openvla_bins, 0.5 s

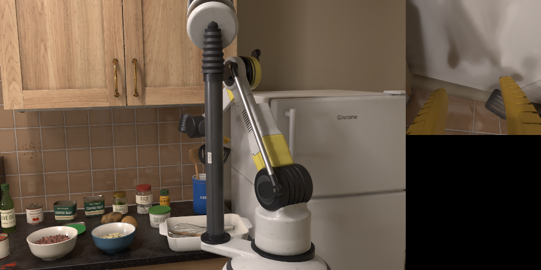R 94 -23 1828, 59 9 80, 32 89 -33, 89. Camera 625, -2 -99 -15

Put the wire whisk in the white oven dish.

127 142 186 86 91 85 204
